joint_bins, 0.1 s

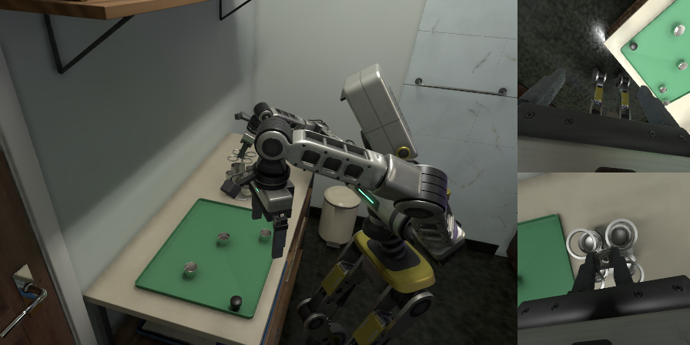R joints 125 107 -101 114 -105 97 38, 328 -540 188, 33 -22 -92, -56 -83 0, 24. L joints 142 14 -134 52 -36 104 -155, 495 176 402, 0 0 -100, 0 -100 0, 110. Torso joints 387. Base. Camera 706 674 869, -30 -80 -52, -94 33 5

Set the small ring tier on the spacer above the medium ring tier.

127 127 127 127 128 128 130 32 128 128 128 128 128 128 128 255 128 128 128 128
